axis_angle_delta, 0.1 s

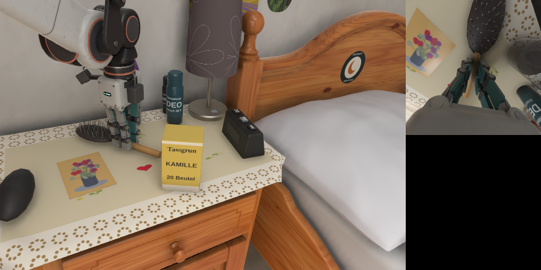R 629 574 25, 0 -1 -100, 79 61 -1, 15. Camera 496 -10 409, 43 73 -53, 88 -47 7

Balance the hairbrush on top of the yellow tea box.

position: 0.1 0.0 0.5; rotation: 0.76 0.65 0.06 0.1; gripper: 1.2
